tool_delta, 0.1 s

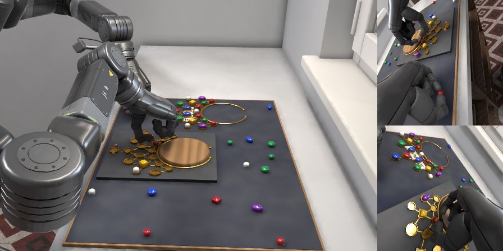R -66 462 765, 0 100 0, 90 0 44, 6, tips 18 31 106, 18 62 108, 7 44 66, -10 42 59, -21 40 53. L -150 485 937, 0 100 0, -46 0 89, 1, tips 18 -35 106, 18 -58 107, 7 -43 71, -10 -40 63, -21 -39 57. Base. Camera 491, 0 48 88, 100 -1 0

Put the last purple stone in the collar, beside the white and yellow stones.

R471510491500500489499t500500500i500500500m499500506r500499505l500499504 L500498488500500500499t500496499i500503498m500500498r500500498l501499498 B500500500
